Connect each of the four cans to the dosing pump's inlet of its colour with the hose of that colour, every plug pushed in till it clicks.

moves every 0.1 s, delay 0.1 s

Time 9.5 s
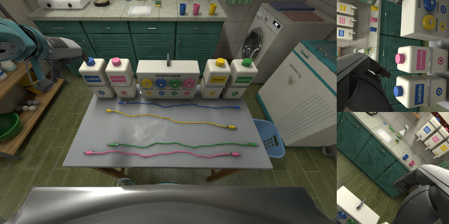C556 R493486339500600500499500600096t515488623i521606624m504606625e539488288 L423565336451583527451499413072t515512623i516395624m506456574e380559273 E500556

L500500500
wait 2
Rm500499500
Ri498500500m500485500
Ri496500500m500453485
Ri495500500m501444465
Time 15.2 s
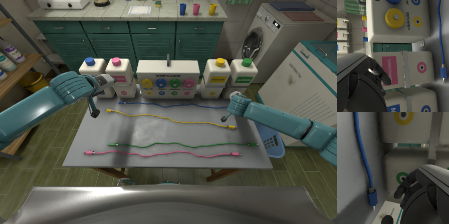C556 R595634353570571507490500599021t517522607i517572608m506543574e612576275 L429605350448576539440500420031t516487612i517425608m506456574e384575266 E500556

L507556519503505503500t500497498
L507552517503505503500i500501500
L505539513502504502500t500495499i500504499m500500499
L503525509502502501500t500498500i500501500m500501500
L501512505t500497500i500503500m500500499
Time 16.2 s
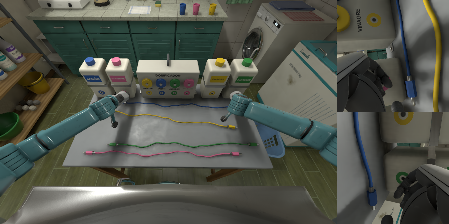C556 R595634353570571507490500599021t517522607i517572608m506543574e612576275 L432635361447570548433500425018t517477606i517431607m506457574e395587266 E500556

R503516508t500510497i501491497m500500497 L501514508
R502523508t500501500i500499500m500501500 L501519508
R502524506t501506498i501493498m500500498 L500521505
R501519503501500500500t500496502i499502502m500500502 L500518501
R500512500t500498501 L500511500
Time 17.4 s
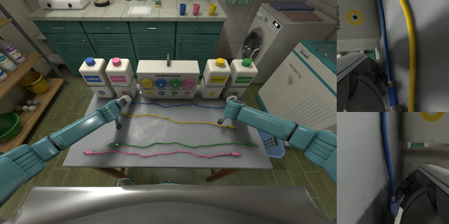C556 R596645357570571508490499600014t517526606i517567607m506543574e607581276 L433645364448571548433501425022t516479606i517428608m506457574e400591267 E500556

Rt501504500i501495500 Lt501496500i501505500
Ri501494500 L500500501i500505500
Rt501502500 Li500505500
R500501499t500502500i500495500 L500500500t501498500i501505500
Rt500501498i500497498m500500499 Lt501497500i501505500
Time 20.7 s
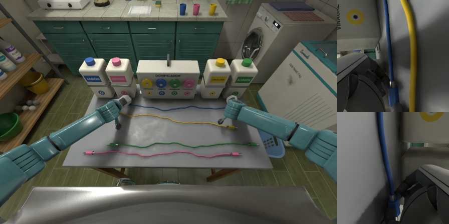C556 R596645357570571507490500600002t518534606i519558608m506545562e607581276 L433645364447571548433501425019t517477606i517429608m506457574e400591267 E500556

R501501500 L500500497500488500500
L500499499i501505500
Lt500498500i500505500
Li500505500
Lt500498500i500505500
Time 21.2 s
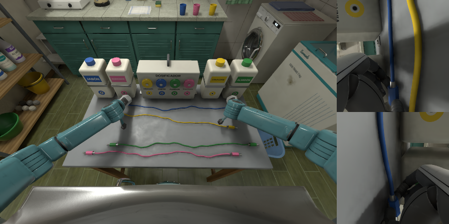C556 R596645357570571507490500600002t518534606i519558608m506545562e607581276 L432645362441571539445501417011t517472606i518436608m506457574e404593268 E500556

Lt500497500i500505500
Lt500499500i500501500
Lt500495498i501505497m500500499
Lt501488494i502511493m500500497
Lt502483491i503516490
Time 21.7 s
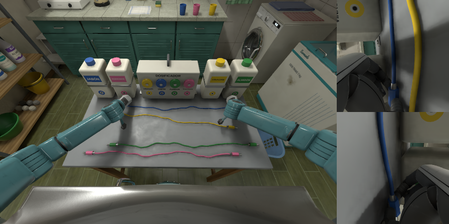C556 R596645357570571507490500600002t518534606i519558608m506545562e607581276 L432645362441571539445501417006t517470606i518440607m506457574e404593268 E500556

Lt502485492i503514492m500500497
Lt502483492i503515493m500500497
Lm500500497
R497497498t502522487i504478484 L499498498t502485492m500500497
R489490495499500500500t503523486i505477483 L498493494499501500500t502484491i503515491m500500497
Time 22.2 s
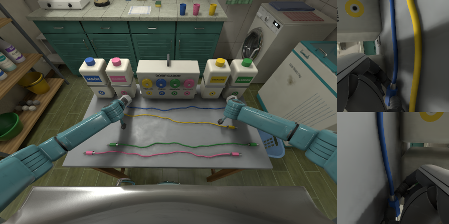C556 R596645356570571507490500600002t518534606i519558608m506545562e607581276 L432644362441571539445501417002t518467606i518442607m506457569e404593268 E500556

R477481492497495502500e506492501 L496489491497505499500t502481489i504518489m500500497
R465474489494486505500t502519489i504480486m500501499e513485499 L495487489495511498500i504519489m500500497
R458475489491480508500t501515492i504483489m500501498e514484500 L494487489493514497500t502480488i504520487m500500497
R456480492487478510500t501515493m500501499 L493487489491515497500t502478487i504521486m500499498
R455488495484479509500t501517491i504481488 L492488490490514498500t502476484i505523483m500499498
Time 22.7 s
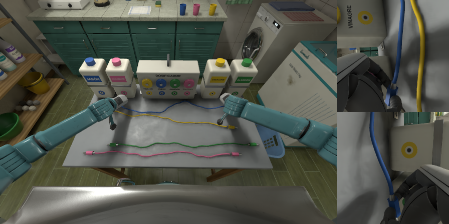C556 R580634352562577514469508595002t519534606i518558608m506546561e611576276 L430639357450575542432496426002t518466606i519443608m506456564e394587266 E500556

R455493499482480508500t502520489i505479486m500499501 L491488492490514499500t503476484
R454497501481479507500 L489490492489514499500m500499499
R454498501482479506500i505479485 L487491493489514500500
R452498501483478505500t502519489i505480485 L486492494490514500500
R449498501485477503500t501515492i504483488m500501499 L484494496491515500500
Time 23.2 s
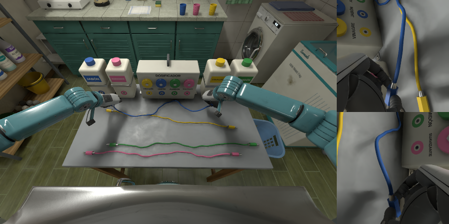C556 R558632351548587508438528573002t518534606i518557608m506545562e606572285 L425634353460583539417486446002t518465606i519442608m506455563e383572266 E500556

R446499501491475502500t500512495i503486491e468496523 L482495497494516499500
R445499500497475502500t501515493i504484489m500501500 L480497499496517498500
R447498499504475504500t501517491i504482487m500500501 L480498500499517498500
R448499499509476507500t503520488i505480485 L481499502501517496500
R451499500513477509500t503522486i505478482 L482500505503516495500
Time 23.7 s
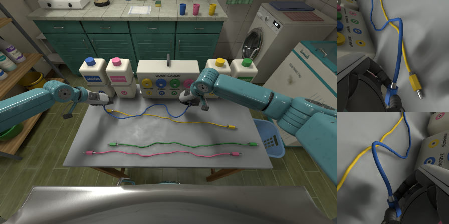C556 R527632351538590521410530531002t517534606i518557608m506546562e590572295 L415632352475587543404484476002t518465606i519442608m506455563e378564266 E500556

R453499500514478511500t504524485i506476481 L484502508504516494500
R454501503514478512500 L487504511505516493500
R454503509512478513500 L489504514505515493500
R459506516509481512500 L491505515504514494500
R466508523507485509500 L494505516503513495500
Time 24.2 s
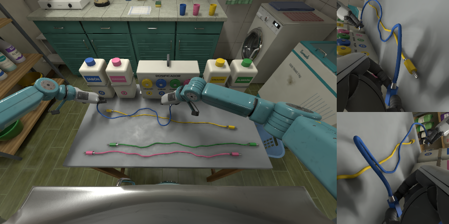C556 R501632355504586550400507497002t517534606i519557608m506546562e583577295 L408633358499585553400496503002t518465606i519442608m506455563e381568268 E500556

R477508524504491506500 L496505514502509497500
R487506519502496503500 L498504510501504499500
R494503511 L499503506
hold
Rt504523487i505478483
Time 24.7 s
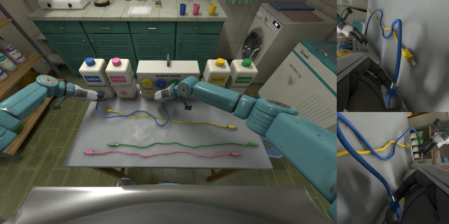C556 R491635364492584554401500485002t516534606i519557608m506546562e571577298 L407635363508583555401501514002t518465606i519442608m506455563e390571278 E500556

R500500500t504519490i505481486m500500499 L499500500
Rt503515492i503484489m500500498
Rt503511495i502487492m500500499
hold
Ri501487492m500500501
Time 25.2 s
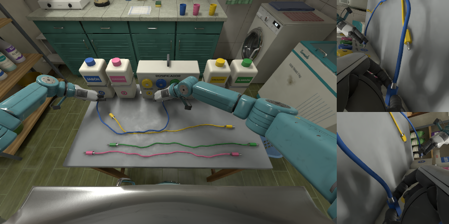C556 R491635364492584554401500486002t516534606i520557608m506546561e571577298 L407635363508583555401500514002t519465606i519442608m506455563e390571278 E500556

hold
hold
hold
R500500500501503500500 L500500501501502503500
R500500500501506500500 L500500501501503507500
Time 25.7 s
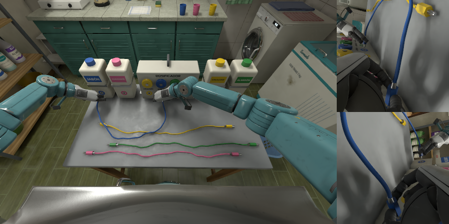C556 R491635364492584554401500486003t516534607i520557608m506546562e571577298 L407635363507583555401500514002t519465606i519442608m506455563e390571278 E500556

R500501500501508500500e502501500 L501500501501504510500
R500501501501508500500t504512494m500499501 L501501501500504510500
R500500501501507500500 L500501501500503509500
R500500500501507500500 L500500502501503508500
L500500501501502506500
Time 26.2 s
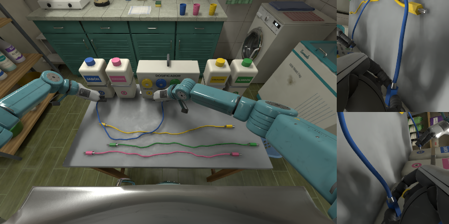C556 R491635364500582557400500499002t517533607i520557608m506545562e571578298 L407635364497583555404483520002t519465606i519442608m506455563e389569278 E500556

hold
hold
hold
R500500502 Lt502477485i505524482
R499500504500499500500 L500500502500501500500
R499500505 L500500503
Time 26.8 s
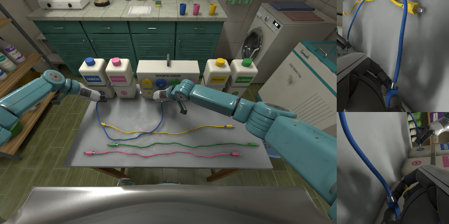C556 R491635364501582557400500502002t518533607i520557608m506545562e571579297 L407635364495583556404479521002t519465606i519442608m506455563e389569278 E500556

R499500504499499500500 L501500504
R500500503 L501500504
R500500504 L500500504
R500500505 L499500505
R500499505 L500500505
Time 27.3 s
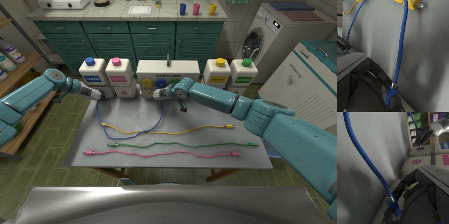C556 R491635367501583556400500501002t518533607i520557608m506545563e569577298 L407635366495583556405479522002t518465606i519442608m506455563e391569280 E500556

R501500504
Rt504514493
Rt504517491i502484490
Rt504519489i502482488
Rt504521487i503480486
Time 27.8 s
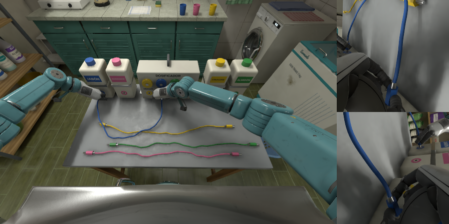C556 R491635368500583556400500500002t518534607i520557608m506545563e568577299 L407635367495583556405479522002t519465606i519442608m506455563e392569282 E500556

Rt504523485i505479484
Rt505525483i506477482 L501499501
hold
Rt505525484
L501500501
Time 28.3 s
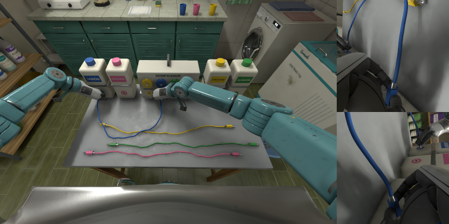C556 R491635368500583556400500500001t518534606i518557608m506545563e568577299 L407635367495583556405479522002t519465606i519442608m506455563e392569282 E500556

hold
hold
R503499503 L501499503
R503499505 L501499505500501500500
R504499507501500501500 L501499506
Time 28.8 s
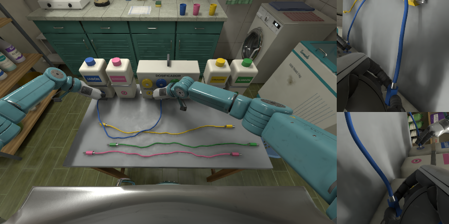C556 R491635368500583556400500500001t518535606i518557608m506545563e568577299 L407635367495583556405479522002t519465606i519442608m506455563e393569282 E500556

R504498509 L501499507500501500500
R504498510500500500500 L501499509
R505498511 L501500508
R504499508500500500500
hold
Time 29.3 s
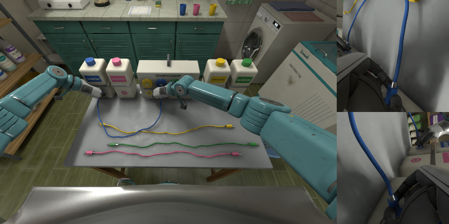C556 R490635370499583556400500499001t519535606i518557608m506545563e566576300 L407635370496583556405480524002t519465605i519442608m506455563e396568286 E500556

L501499506
R505498507t503524485
hold
Rt502519489i504481487 L501499505t500482490i504519487
R502499504t501507497i502493496 L501500503t500494497i501508496
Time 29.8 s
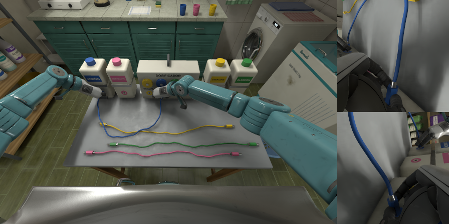C556 R491635370499583556400500498001t519535606i518557608m506545563e566576300 L407635370496583556405480524002t520465605i519442608m506455563e396568286 E500556

R501500501t500499500i500499500 L501500501t500501500i500500501
R500500499501501500500t500499500i499501500 L501500500501498500500t500501500i500499500
R501500497t500498500i499501500 L501501498501496500500t500502500i500499500e490499491
R501500492501500500500t500498500i499502500 L501501493503491499500t499502499i500499499e481499482
R501500488502501500500t500497499i500502499 L502500488504488499500t499503499i500498499
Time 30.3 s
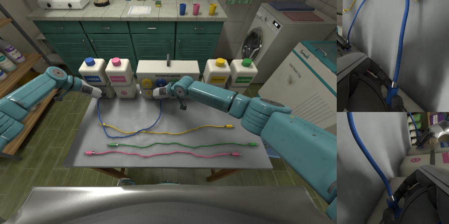C556 R490635369500582557400500499004t519533607i518559608m506545563e567576299 L407635369495582557405479522004t520467606i518440609m506455563e393568283 E500556

R500499486503501500500t500497499i500502499 L502500486504487499500t500503499i500498499
R500499488t500498499e510504496 L502500488504488499500
R500500494501500500500t500501500i500502500m500499504 L501500493503493500500t500500501i500498500m500501502
Rt499502500m500498507 Lt499498501m500501506
Rt499502501m500498508
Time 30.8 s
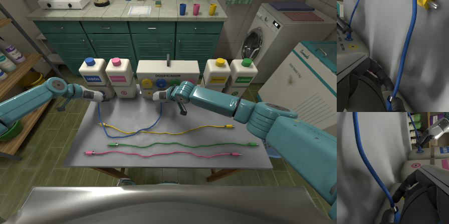C556 R491635364500580560400500500009t519529606i518562608m506544563e572579297 L407635364483578560402479500009t519471605i518438607m506455563e383568271 E500556

Rm500500506 Lm500500506
Rm500501505 Lt499500500m500500506
Rt499500500
Rt499505500i500495500m500500503 Lt499495500i500505500m500500504
L500500501
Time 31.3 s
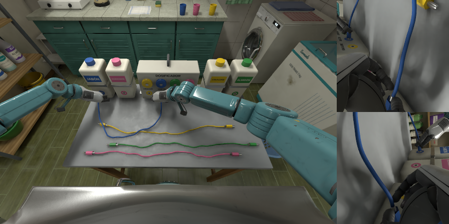C556 R491635364500580560400500500007t518531606i518563608m506543573e572579297 L407635364483578560402479500008t518469606i518437608m506456572e383568271 E500556

Rm500500501 Lt500496500
Ri500497500 Lt500502500i500501500
Lt501496497i501505497m500500499
Rt500501500i500498500 Lt502487492i503513492m500500497
Rt501500498i501496498m500500499 Lt503478486i505520486
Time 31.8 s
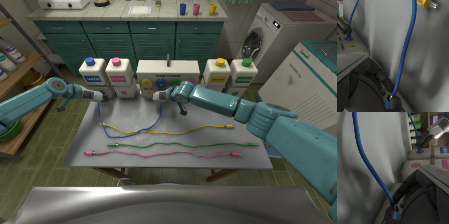C556 R491635364500580560400500500000t517536607i518558608m506543574e572579297 L407635364483578560402479500002t518466606i518442607m506456574e383568272 E500556

Rt501509494i502489494m500500497 Li504517489m500500497
Rt502515491i503484490 Lt502483491i503514492m500500497
Rt502513493i503487492m500500497 Lt501486493i502512494m500500497
R500499501t501512494i502488493m500500497 Lm500500497
R500499502t501509495i502490495m500500497 L500499502t501488494i502511494m500500497
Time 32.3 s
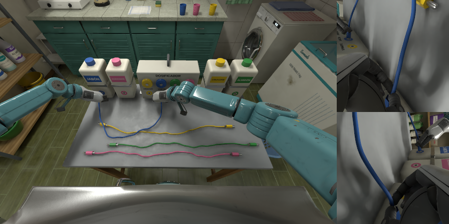C556 R491635364500580560400500500000t518536606i519556608m506543571e572579297 L407635364484578560402479500000t518463605i519445606m507456569e383568272 E500556

R501499504t500505498i500495498m500500497 L500500505t500492496i500508496m500500497
R501499507t499502499i498497499m500500497 L501499508t500496499i500504499m500500497
R501500511m500500497 L500498512m500500497
R503500515 L500498515m500500497
R505499517i500497499m500501499 L500498516m500499498
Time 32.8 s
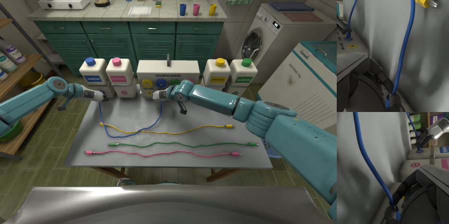C556 R490635365500580560400500500000t519536605i519555608m507543567e571578299 L407635366484578560402479500000t519463605i519445607m507456565e385568274 E500556

R507498518501501500500 L500498518
R507498519t499504500i500496499 L500497519t498495499i500505498
Rt500505499i501495498m500501499 Lt498493498i500506498
Rt500506498i501494498m500501498 Lt498492497i500508497
Lt498491497i501509497
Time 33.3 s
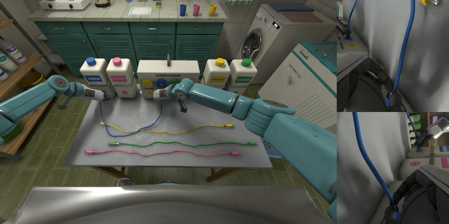C555 R491635368500580560400500499000t519536605i519555607m507544566e570577300 L408635367484579559402479501000t520463604i520445606m507455563e386569276 E500556

Rt499506498m500500498 Lt499490496i502509496
Rt499507498i500493498 Lt499489496i502510496
L499495519
L500495518
L502497516
